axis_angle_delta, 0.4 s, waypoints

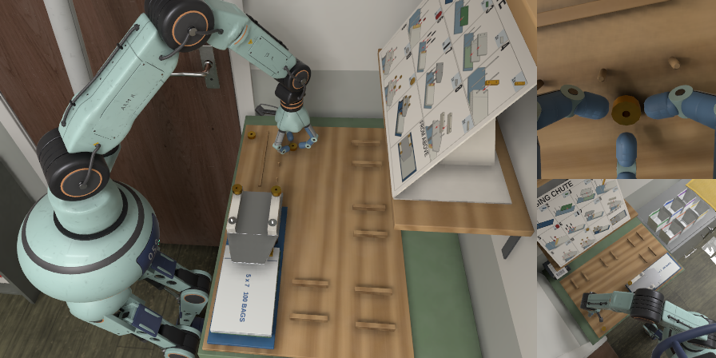R 401 319 23, 0 0 -100, 64 76 0, 33, tips 0 -24 133, 21 12 133, -21 12 133. Base. Camera 482 -574 932, -12 64 -76, 99 11 -6

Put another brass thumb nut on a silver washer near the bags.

position: 0.0 0.0 -1.2; gripper: 3.2; thumb: 0.0 0.0 0.0; index: 0.0 0.0 0.0; middle: 0.0 0.0 0.0
base: 0.0 0.0 0.0
